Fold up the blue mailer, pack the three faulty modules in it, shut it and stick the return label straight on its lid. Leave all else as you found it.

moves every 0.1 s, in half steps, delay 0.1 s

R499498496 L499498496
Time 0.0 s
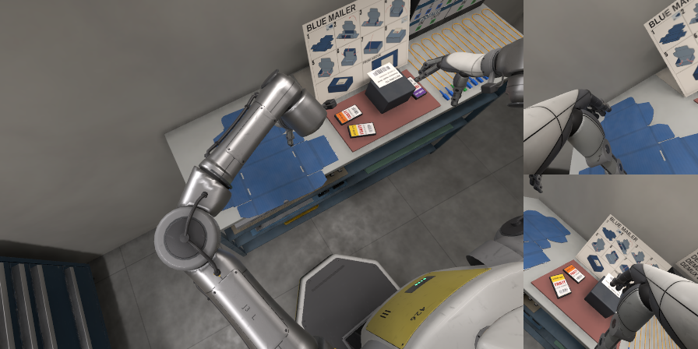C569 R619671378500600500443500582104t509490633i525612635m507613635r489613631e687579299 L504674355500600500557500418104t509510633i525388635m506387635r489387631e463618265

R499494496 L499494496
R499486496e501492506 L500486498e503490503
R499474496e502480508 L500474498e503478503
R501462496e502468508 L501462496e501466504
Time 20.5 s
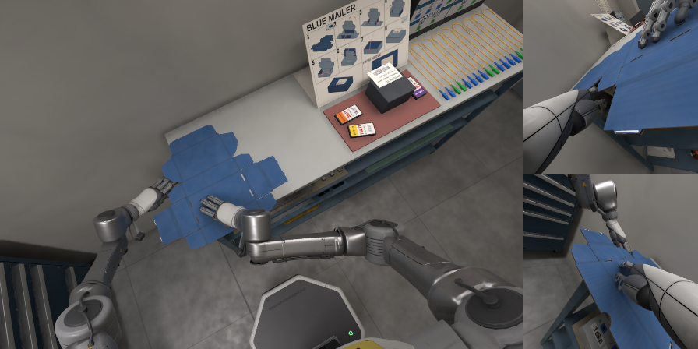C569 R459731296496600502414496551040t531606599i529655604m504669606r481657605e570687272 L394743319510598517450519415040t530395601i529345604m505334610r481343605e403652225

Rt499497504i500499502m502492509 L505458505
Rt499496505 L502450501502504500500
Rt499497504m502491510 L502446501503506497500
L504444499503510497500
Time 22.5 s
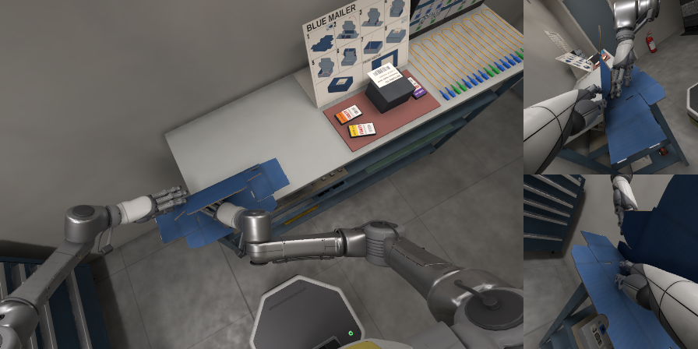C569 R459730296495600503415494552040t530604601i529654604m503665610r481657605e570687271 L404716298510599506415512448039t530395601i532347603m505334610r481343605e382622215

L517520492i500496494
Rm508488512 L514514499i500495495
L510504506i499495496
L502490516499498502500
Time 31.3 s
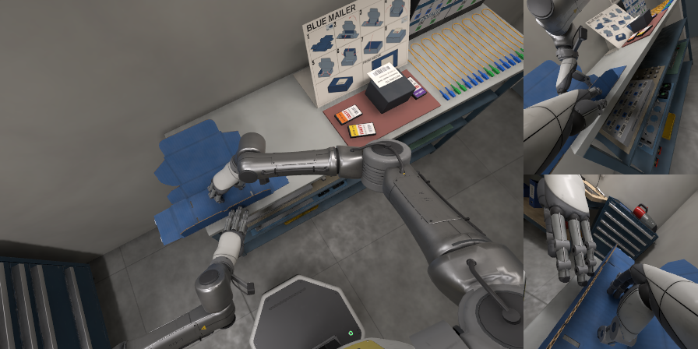C569 R461721319499600500410499456060t513513633i525588635m506589635r489589631e565652311 L469723276501600510488510401040t530395601i529345604m504333609r483346606e396661193

Rt500501501m500501501 L492506516m499500500r495495492e502500508
Ri500501500 L510494481m501501502r495496494e502504491
Rt500500501 L524482445m502502503r495496495e499508469
L510478432508504498500r497497497e488500441
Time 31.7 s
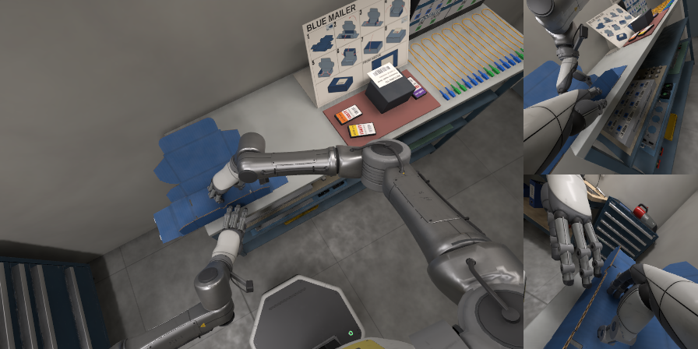C569 R461721319499600500410499456059t513514634i525589635m506590635r489589631e565652311 L469722276501599511488511401040t530395601i529345604m503333609r480342599e395661193

Rm500500501 L483482438515508494500e474484418
L446482464523514492500r502501504e461458407
L415480490529518491500r503503506
L403478501530520489500r503503506
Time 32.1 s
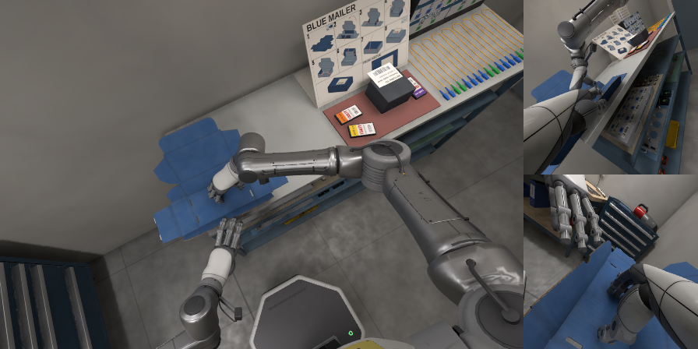C569 R461721319499600500410500456060t512513634i525589635m506589635r489589631e565652311 L462717266506597524481525405039t530395601i529345604m505335610r479339598e390657177

L402476503530522489500r502502504
L400476504531522490500r501502504
Rm501500500 L400480502531522490500
L397482498529520491500
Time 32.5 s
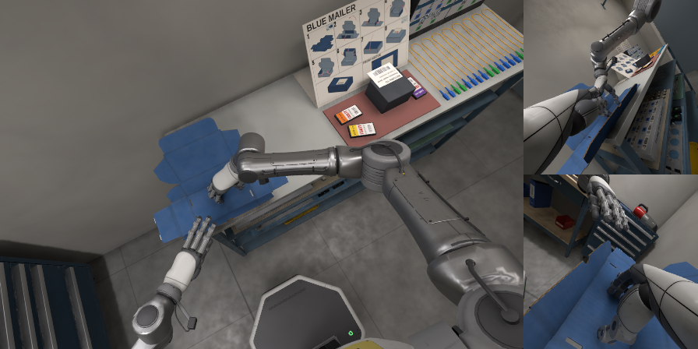C569 R461721319499600500410500456060t512513634i525589635m506589635r489589631e565652311 L442712269519588543469547418039t530395601i529345604m505335610r481342604e390652154

L403482499529518491500
L438488501519510495500
L478496501
hold
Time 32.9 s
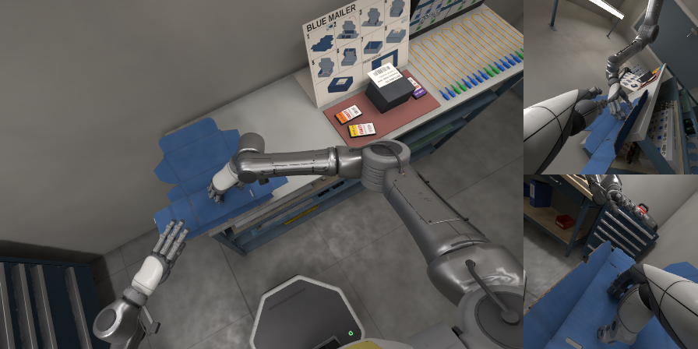C569 R461721319500600500410500456060t512513634i525589635m507589635r489589631e565652311 L426708269528579554463561430039t530395601i529345604m505335610r481343605e403664143

hold
Rm500500501 Li500501501
Lt499503503i496512512m499508508r500502502
Ri500499500 Lt497515503i490542530m499545525r500523516
Lt495532497i490578532m500597511r504578520
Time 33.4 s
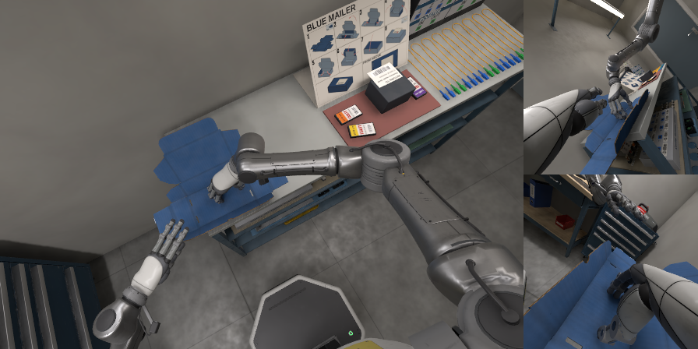C569 R461721319500600500410500456060t512513634i525589635m507589635r489589631e565652311 L425708269528579554463561430038t530396601i528347607m505336612r481344606e403664143

Rm500501501 Lt493552485i494587518m502604470r507606484
Lt494544484m502571449r507584452
Lt498524483i501531497m502525460r504538446
hold
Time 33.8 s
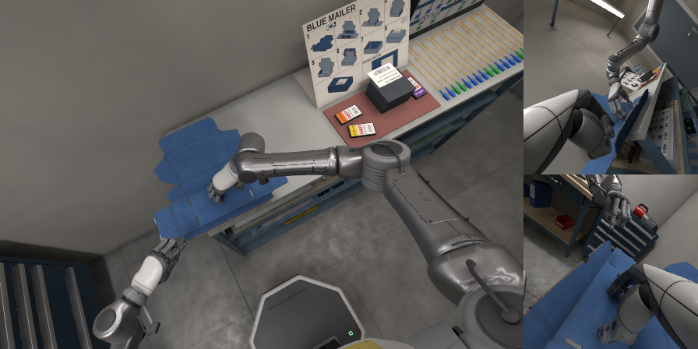C569 R461721319500600500410500456060t512513634i525588635m507589635r489589631e565652311 L425708269528579554463561430000t523444595i518433638m506448598r488450600e403664143

Lt500502497i500504499m501501493
Rt500500499 L504504501t500501499i500503499m500500495
L519530512t500501499
L528552524500502498500i500502499
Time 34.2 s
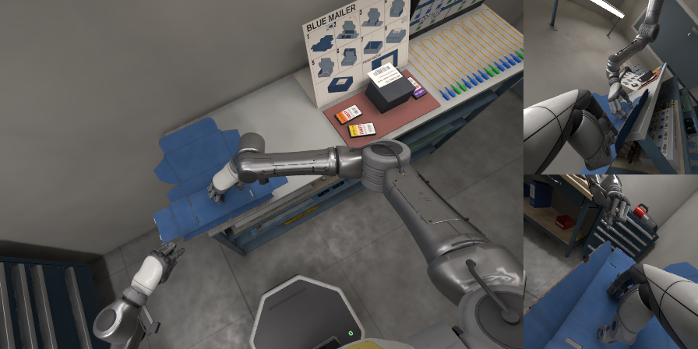C569 R461721319499600500410500456060t512513634i525588635m507589635r489589631e565652311 L426709269528579554463561430000t523451587i518447635m507453581r489457572e403664143

Rt500501500 L513548544
L488528559
L481496564
Rt500501501 L489468564i499497501
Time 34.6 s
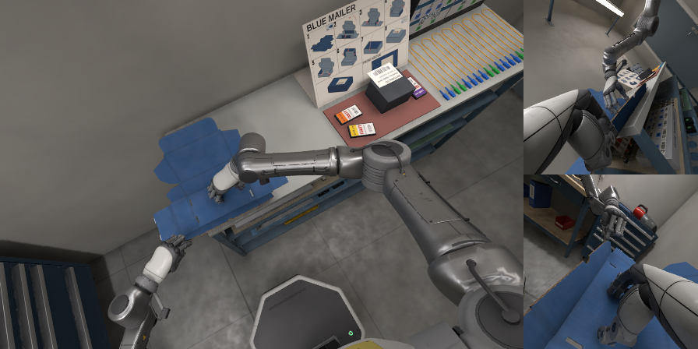C569 R461721319499600500410499456060t512513633i525588635m506589635r489589631e565652311 L428718278530579554463562430000t523452587i519449634m506453580r489457571e407671153

L511464561
L531474558
L545488549
L550502537
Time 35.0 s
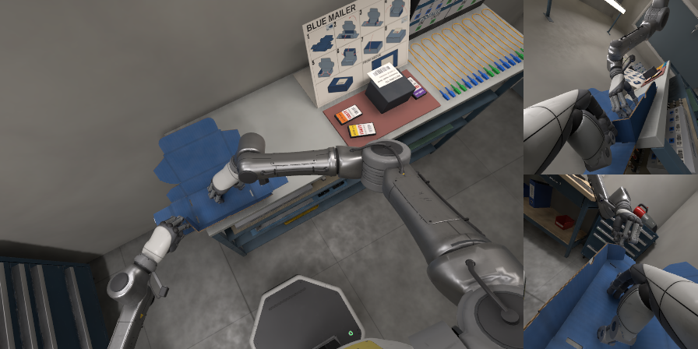C569 R461721319499600500410499456060t512513634i525588635m506588635r489589631e565652311 L429713291529579554463561430000t523452587i519449634m506453580r489457571e402670165

L548512521i499497501
L546518509
L537518501i500498501
L524514496
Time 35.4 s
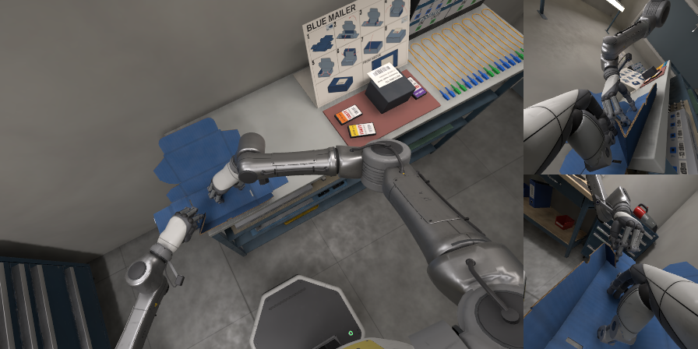C569 R461721319499600500410499456059t512513634i525588635m506589635r489589631e565652311 L438715297529579554463561430000t523452587i518446635m506453580r489457571e405673170

L487490497i500501500
Rm501501500 L452466495i500503499
L433462479i501505498
L430474466502500500500i500503499
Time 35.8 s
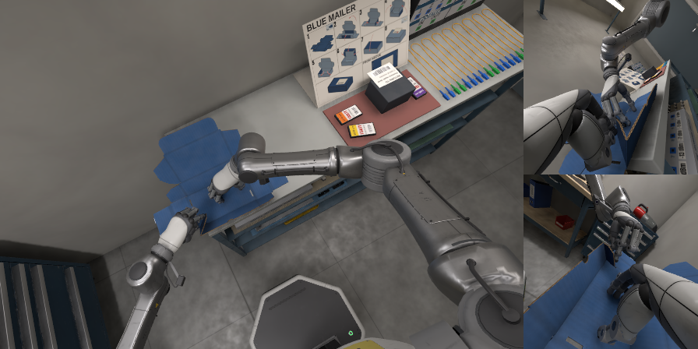C569 R461721319499600500410499456059t512513634i525588635m506589635r489589631e565652311 L436713296529579554463561430000t523452587i518446635m506453580r489457571e404672170

L427492489505500497500
L424506525509500496500
Ri500501500 L422514544511500495500
L425516547511500495500
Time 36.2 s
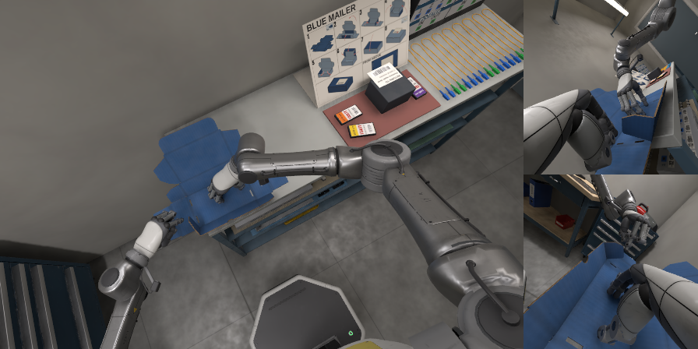C569 R461721319500600500410500456059t512513634i525588635m507589635r489589631e565652311 L420711295531576557464565433000t523452587i519449634m506453580r489457571e402670169

L432514552511498495500
Rm500500501 L439514560509498496500
L447516569507500496500
L461514575506500499500
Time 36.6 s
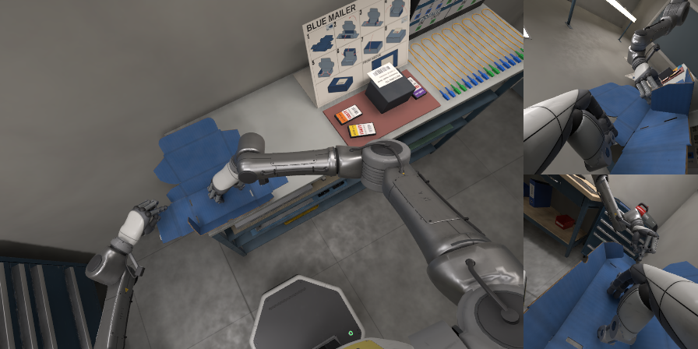C569 R461721319500600500410500456060t512513634i525589635m507589635r489589631e565652311 L404714307534569563468572439000t523452587i519449634m506453580r489457571e405672185

L497508571504498499500
L530504556
Rm499501501 L538508511502498501500
L534510469504498499500
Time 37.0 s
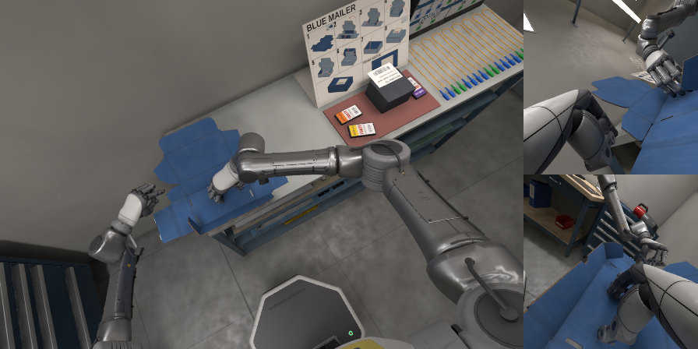C569 R461721319500600500410500456060t512513634i525589635m507589635r489589631e565652311 L402716321536566566469575441000t523452587i519449634m506453580r489457571e410671205

L541492447498500500500e502526423
Rt500499500 L555472447493500506500i500501500e486514411
L570470466490498509500e484502428
Rm500501501 L577478487488498509500e490498457
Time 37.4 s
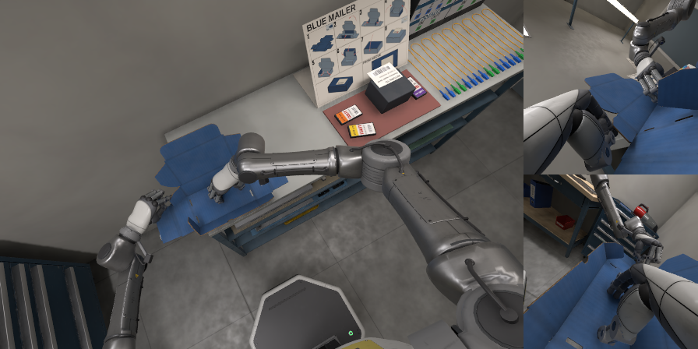C569 R461721319500600500410500456060t512513634i525589635m506588635r489589631e565652311 L411715313534568565468574440000t523452587i518448635m506453580r489457571e409675190

Rt500501500 L574492507491494513500
L566504519496490515500
R506512499500500500500 L554512526497490515500
L538516530499492515500
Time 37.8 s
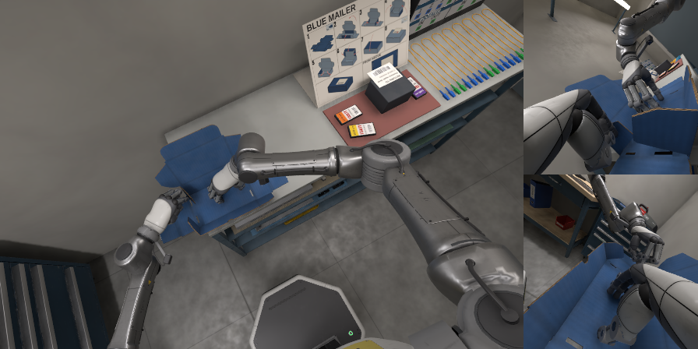C569 R461721319499600500410499456060t512513634i525589635m506589635r489589631e565652311 L425713313524575562465566433000t522452587i519450634m506453580r489457571e409676183

L526516529498492511500i500498501
L513512519499494506500
L489488488501502498500i500497501
L465468459503510487500
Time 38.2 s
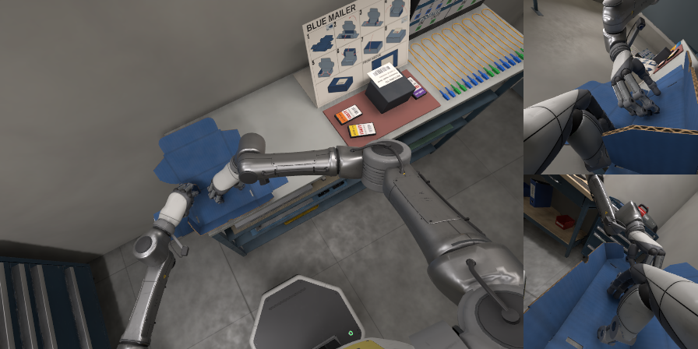C569 R461721319499600500410499456060t512513634i525589635m506589635r489589631e565652311 L431717319515577562464562431000t522452587i519449634m506453580r489457571e412678187

L440464455504514481500
L426472467503514479500i499500500
L448484482503510487500i500501500
L482494494501504496500
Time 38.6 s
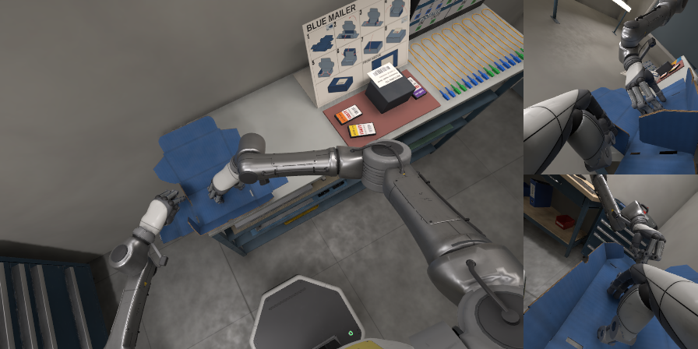C569 R461721319499600501410499456060t512513634i525589635m506589635r489589631e565652311 L420710311529573562466568435000t522452587i519447635m506453580r489457571e406674182

hold
hold
hold
hold
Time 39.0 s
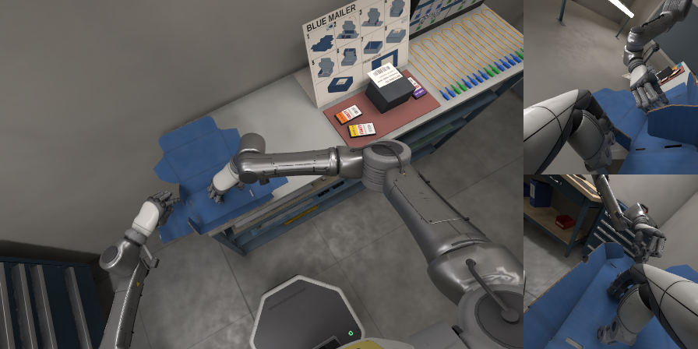C569 R461721319499600500410499456060t512513634i525589635m506589635r489589631e565652311 L418710310531572561466569436000t522452587i519448635m506453580r489457571e405673183

hold
L502500501
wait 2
Rm500501500
hold
L488500484491504504500
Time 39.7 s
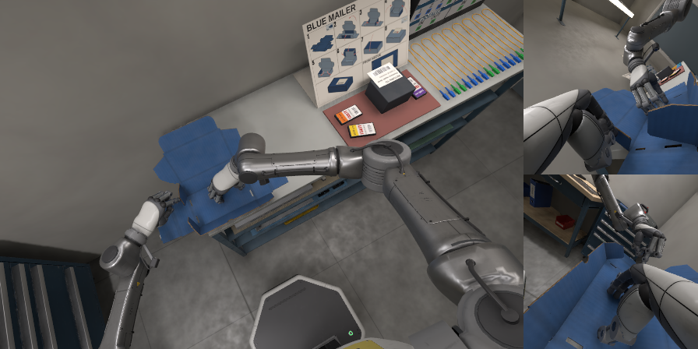C569 R461721319499600500410499456060t512513634i525589635m506589635r489589631e565652311 L418710310531572561466569436000t522452587i519448635m506453580r489457571e405673183

Rt500501501 L462504454475510514500
L440506432462512522500
L432512426460514522500
Ri500499500m500501501 L434520425464514521500
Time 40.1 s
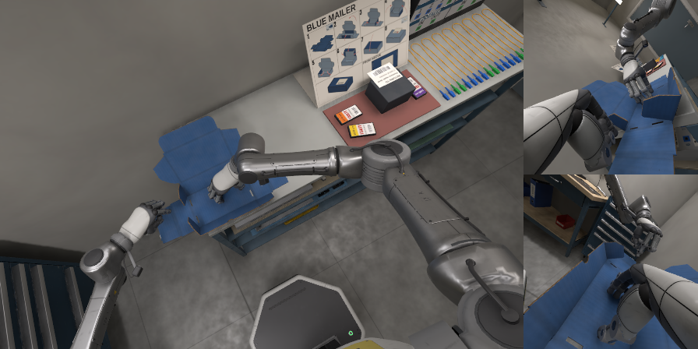C569 R461721319500600501410500456060t512513634i525589635m506589635r489589631e565652311 L408712299526586544455551427000t522452587i519448635m506453580r489457571e394661179

Rt500501500 L437534427470512520500
L442544430475510516500
L444550431481510513500
L447552433482510513500
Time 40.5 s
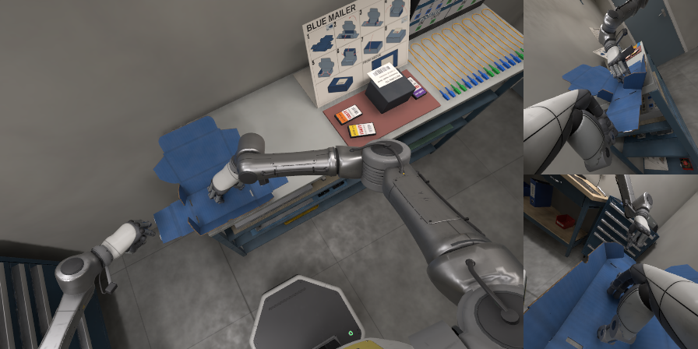C569 R461721319500600501410500456059t512513634i525588635m506589635r489589631e565652311 L394720283517596524443529423000t522452587i519448635m506453580r489457571e384647177

L447552433482510513500
L447552433482510513500
Rt500501499 L447552433484510512500
L461542448488508509500
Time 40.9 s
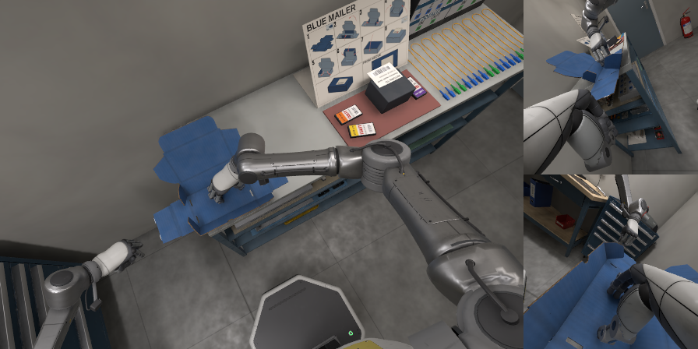C569 R461721319500600501410500456059t512513634i525588635m506589635r489589631e565652311 L382732267509599511435515425000t522452587i519448635m506453580r489457571e383645175

L482518476493504506500
L499502496
Rm501501501
hold
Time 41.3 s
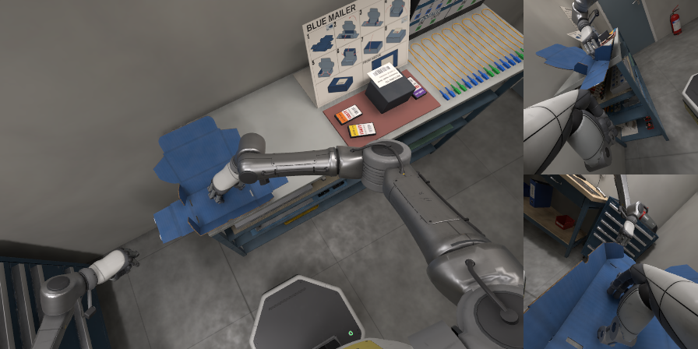C569 R461721319499600500410499456060t512513633i525588635m506589635r489589631e565652311 L378737262506600507433509426000t522452587i519448635m506453580r489457571e383646175

Rt500501501i500500501
Li500499500
Rm500501501 Lt501494504i498483504m500500506r500500501
Ri500501500 Lt503473513i499448502m499489534r500501517
Lt506456517i503418486m497442555r497473551
Lt507452510i506421471m498395532r493417551
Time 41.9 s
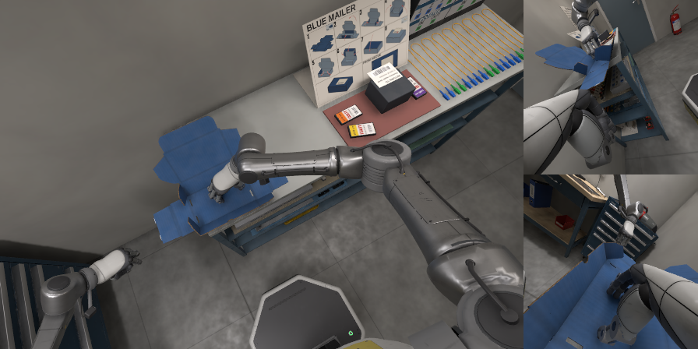C569 R461721319499600500410499456059t512513634i525588636m507589636r489589631e565652311 L378737262506600507433509426000t523445592i517429639m506453590r489458575e383646175

Lt505467501i508442466m500394496r493394520
Li509473478r495416488
Li506490491
Rt500501500 Lt501497498i504496495m500494494r499489491
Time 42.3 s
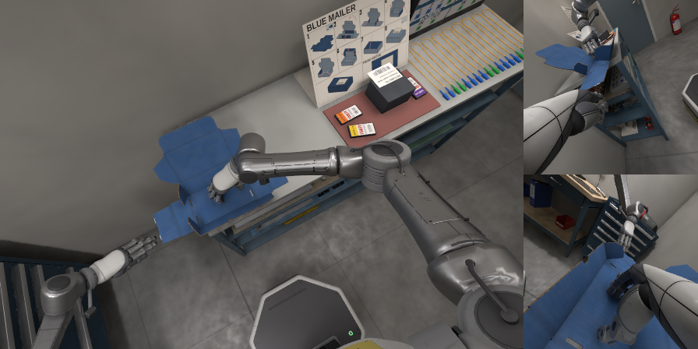C569 R461721319499600500410499456059t512513634i525588636m507589635r489589631e565652311 L378737262506600507433509426037t530398604i525351611m505340616r482358618e383646175

L507498502i501496495r500493493
Ri499502499 L535500516
L560498528498498500500i500498497
L553476524i500499499
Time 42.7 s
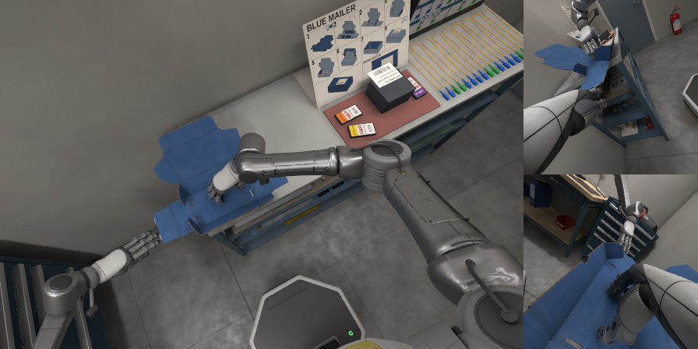C569 R461721319499600500410499456060t512513634i525588635m507589635r489589631e565652311 L380737264506600507433509426039t530396601i529346606m505334610r481344606e383646176

Ri500499500 L526452514500502500500
Ri501499501 L511440512500508500500
L506436517500514500500i500499499e489474515
L512438524500520500500i500499498e492478525
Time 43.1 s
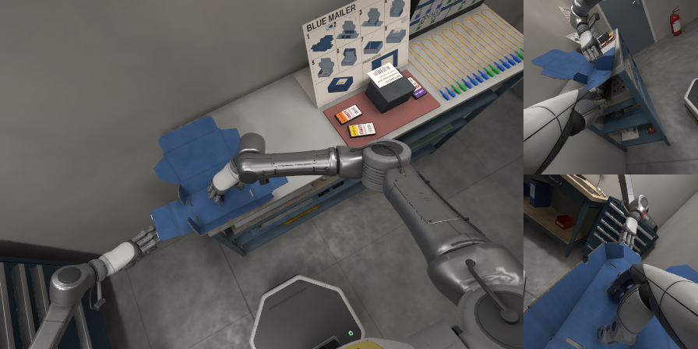C569 R461721319499600501410499456060t512513634i524589635m507589635r489589631e565652311 L388729268505600506432508427039t530395601i529345605m505334610r481344605e380640176

L518440531500520500500i500498498
L527448535500520498500
Ri500499500 L533456535500520498500i500499499m500499499
L536468537500518498500i500499499m500499498
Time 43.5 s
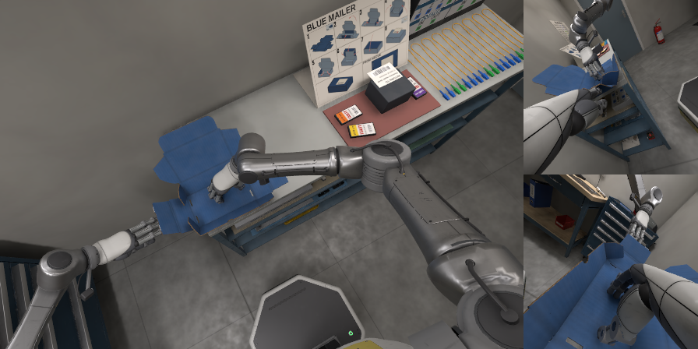C569 R461721319499600500410499456060t512513634i525589636m507589635r489589631e565652311 L391716274506600505422508438040t530395601i529344604m505335611r481344605e378635182

Rt500502501 L538476536500518498500
Rm499502500 L538484536500518500500i500501500
L537492534500514500500i500502502
Rt500502500 L544498530500508500500
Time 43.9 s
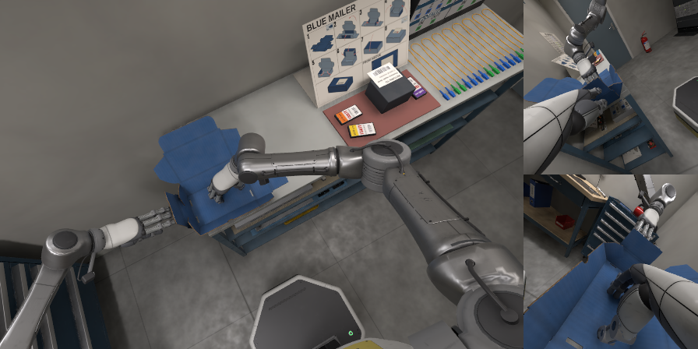C569 R461721319499600500410500456060t512513634i525589636m507589635r489589631e565652311 L398711282507600504414508450040t530395601i529344603m504335610r481344605e379634191

L545498524
L509492502
Rm500500501 L460486479m501500500
L429484464
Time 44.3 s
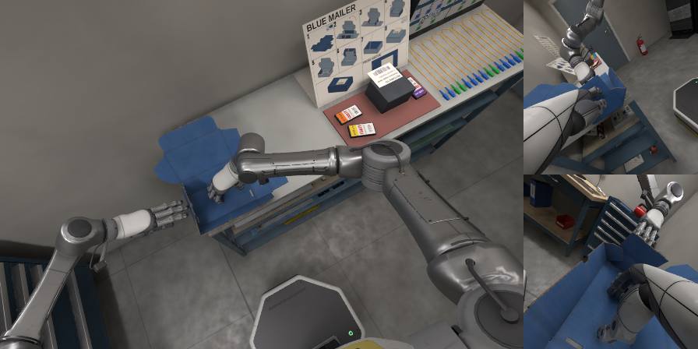C569 R461721319500600500410500456060t512513634i525589636m506590635r489589631e565652311 L405710286507600504412508453039t530395601i529345605m505335610r481343605e380634195

Rt500501500 L420486460
Ri501499499m501500500 L415488457m500499500
Rm501500500 L420492460m499500500
L451496475
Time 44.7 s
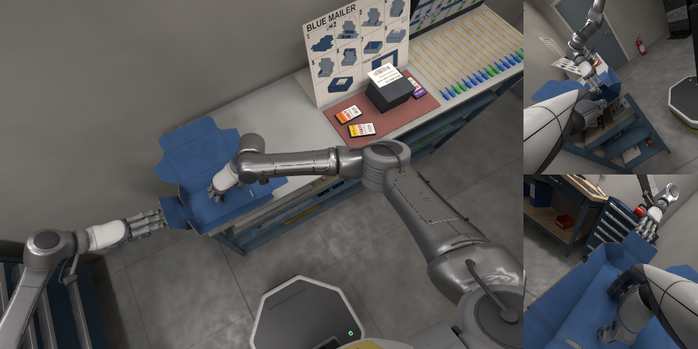C569 R461721319499600500410500456060t512513634i525588635m506589635r489589631e565652311 L387707278508600504412509453040t530395601i529345605m505334610r481343605e378631189

Rt500501500i500501501 L485498491
Ri499501501m501499501
hold
hold
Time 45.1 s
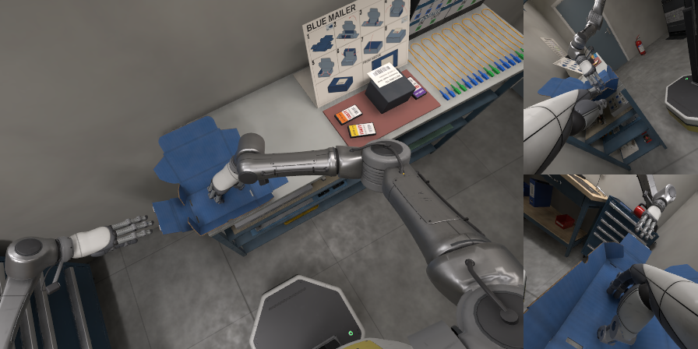C569 R461721319500600500410500456060t512513634i526588635m506589635r489589631e565652311 L381707274508600504412509453039t530395601i529345605m505335610r481343605e378630188

hold
Lt499503503i500502502
Lt495522519i499511511m501507507r500510509
Lt487558534i498523521m501522517r502550525
Lt482594531i498533524m502538522r506597506
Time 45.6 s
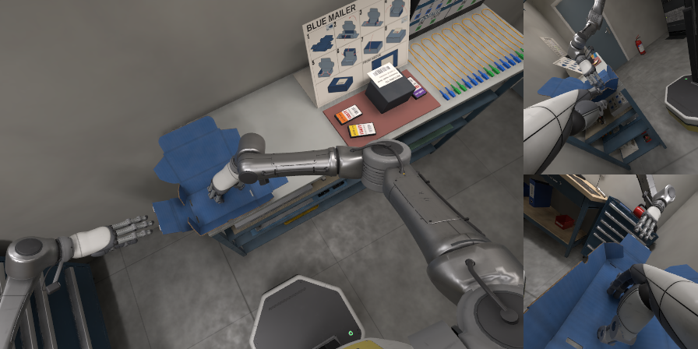C569 R461721319499600500410499456060t512513634i525588636m507589635r489589631e565652311 L381707274508600504412509453042t529400606i529348608m505336611r481345607e378630188

Rm500499500 Lt483593514i498532519m502537517r507598464
Rt500502499 Lm501531509r506563446
Lt495531495i499510504
Lr501503487
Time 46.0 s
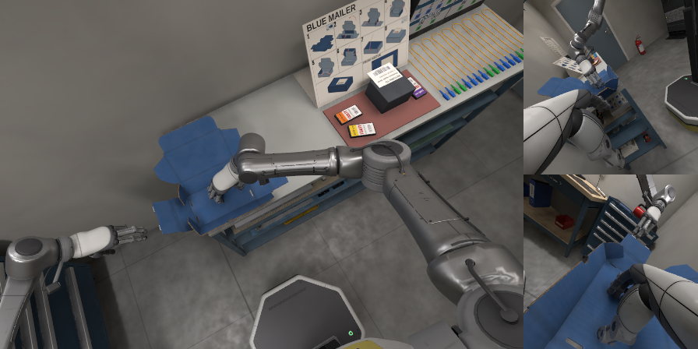C569 R461721319499600500410499456060t512513634i525588636m506589635r489589631e565652311 L381707274508600504412509453102t510499635i526385633m507379634r488454589e378630188

Rm500498500 Lr500500494
Rt500503501i500501500 Lm500501500r500499495e498492511
Le494474516
L502498501e491460521
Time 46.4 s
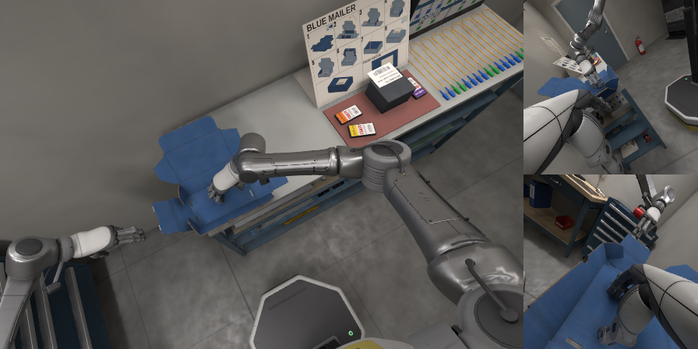C569 R461721319499600500410499456060t512513633i525588635m506589635r489589631e565652311 L381707274508600504412509453104t509510633i526388635m507387635r489457573e377629188

Le491458523
Le493460522
Rm501499501 Le496460524
Le496460528
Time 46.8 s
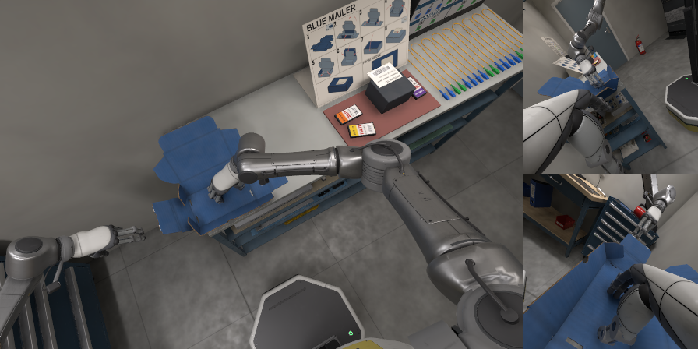C569 R461721319499600500410500456059t512513634i525589635m506588635r489589631e565652311 L381707274508600504412509453104t509510633i526388635m507387635r489456571e375620192

Le498462527
Le500464527
Le502464533
Le504466532
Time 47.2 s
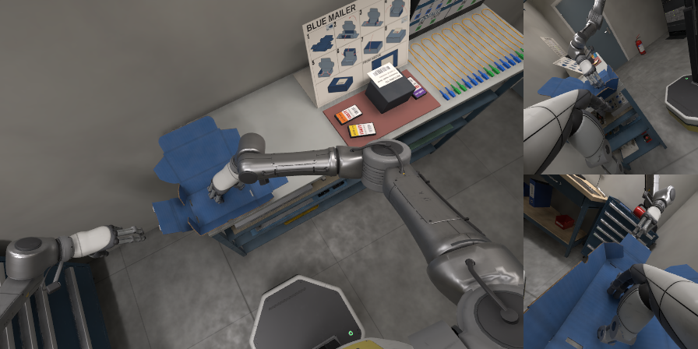C569 R461721319499600500410499456060t512513634i525589635m507588635r489589631e565652311 L381707274508600504412509453104t509510633i526388635m507387635r489456571e374611196

Le505466538
R506510499 L504498499t500497501i500502501m500501500e507468535
R510484498m500500501 L520478514499500502500t501494501i500507501m500504500
R514450499m500500501 L545450532499498504500m500505500
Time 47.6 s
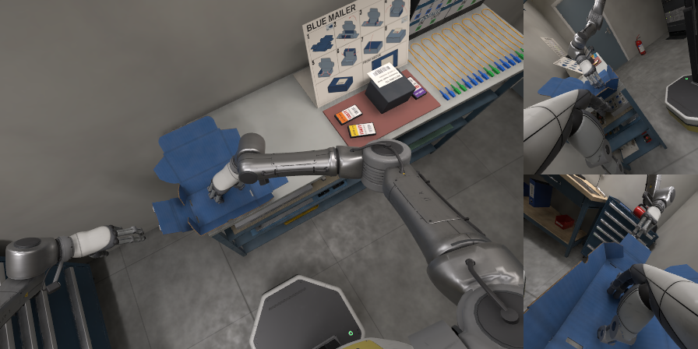C569 R461721319499600500410499456060t512513634i525589635m507588635r489589631e565652311 L381707274508600504412509452104t509510633i526388635m507387635r489456571e375603203

R521418501499500502500t500499500i500499500m500501499 L563438540497492505500t501496500m500505500
R529410499499504504500 L575442539497486505500t501497500i500502500m500505500
R546430495497514513500m500500499e570482510 L585460535499480504500t500495501i500502500m500503500
R564454493494526524500t500499500 L590480530499472502500t500501500i500499500m500501500
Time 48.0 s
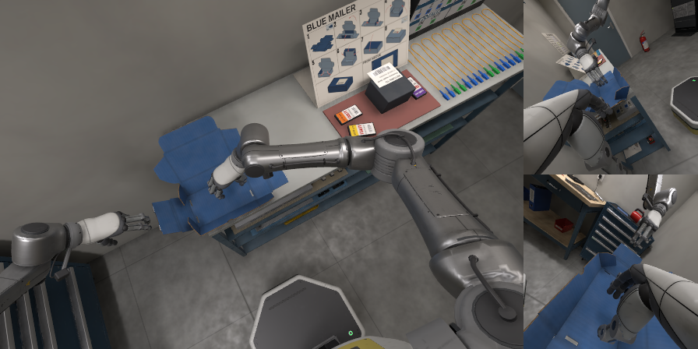C569 R464707319498600500410498457058t513514634i525589635m507589635r489589631e573647315 L392696283504600502415505447093t510503634i525395636m507393635r489456571e376592205

R578472489491534531500 L593494525498466500500t500499500i500499500m500501500
R582482488490536533500 L592498523498466500500t500488501i500505501m500507500r500500498
R583486486490538535500 L592502521499466502500t501476501i499512501m500513500r500500497
R581488484492538535500 L592502521499466502500t500503499i500498499m501500500r500500499
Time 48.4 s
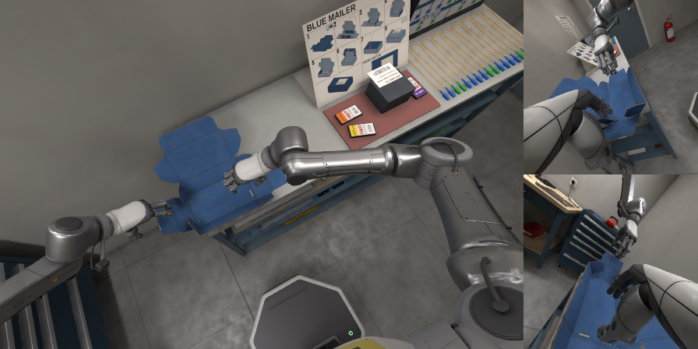C569 R478699317477597498405477479059t513514634i525588635m507588635r489589631e599651308 L412694289502600501430502429088t510500635i525396636m507396635r489456571e377588208

R580508482494534534500 L592504521500466502500t499509498i500496499m500496500r500500502
R577536477496532536500 L592506521500466502500t498515498m500493500
R572562474501528537500 L593512518500466502500
R563576472502524534500 L595518516500468502500m500499500
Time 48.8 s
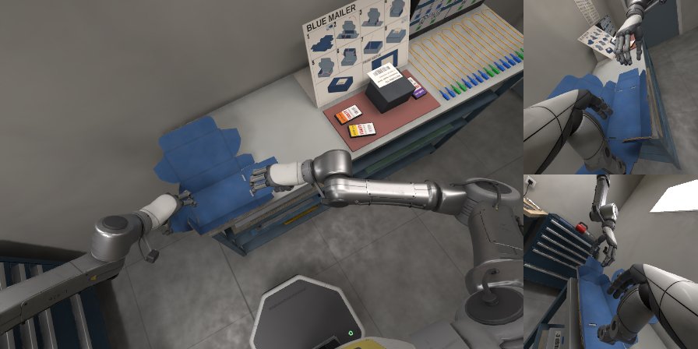C569 R494700314452588503412452505059t513514634i525588635m507588635r489589631e623663284 L431695293500600500451500413086t510500634i525397636m507398635r490456571e381588218

R544560479503516522500 L594528512500470500500
R518528489502508508500 L589534511500472500500
L566548509500478500500
R500500498500500500500 L534562504502488501500
